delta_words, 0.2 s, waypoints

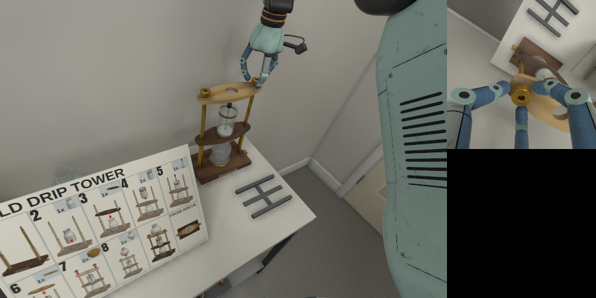R 139 315 593, -1 100 0, -83 -1 -56, 36, tips 0 -26 146, 22 13 147, -22 13 147. Base. Camera 657, 9 72 68, 99 -13 0

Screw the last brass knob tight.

R near 1 ccw 30 open 1t500500500i500500500m500500500 B500500500
